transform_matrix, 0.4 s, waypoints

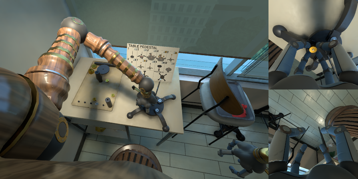R 304 -500 933, 0 0 -100, 0 100 0, 80, tips 0 -50 179, 50 0 179, 0 50 179, -50 0 179. L 475 47 929, 7 -8 -99, 93 37 4, 34, tips 0 27 178, 27 0 179, 0 -27 179, -26 0 179. Base. Camera 102 19 1700, 52 17 -84, 31 -95 0
right matrix: -1.000 0.001 -0.002 0.304 0.001 1.000 0.002 -0.500 0.002 0.002 -1.000 0.933; gripper: 0.080; thumb: 0.000 -0.050 0.179; index: 0.050 0.000 0.179; middle: 0.000 0.050 0.179; ring: -0.050 0.000 0.179
left matrix: -0.360 0.930 0.072 0.475 0.928 0.365 -0.076 0.047 -0.097 0.039 -0.995 0.929; gripper: 0.034; thumb: 0.000 0.027 0.178; index: 0.027 0.000 0.179; middle: 0.000 -0.027 0.179; ring: -0.026 0.000 0.179
base: 0.000 0.000 0.000

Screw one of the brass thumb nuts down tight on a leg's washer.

right matrix: -1.000 0.001 -0.001 0.304 0.001 1.000 0.001 -0.500 0.001 0.001 -1.000 0.933; gripper: 0.079
left matrix: -0.346 0.935 0.074 0.475 0.933 0.351 -0.075 0.048 -0.096 0.044 -0.994 0.926; gripper: 0.022; thumb: 0.000 0.023 0.179; index: 0.022 0.000 0.179; middle: 0.000 -0.019 0.179; ring: -0.018 0.000 0.179
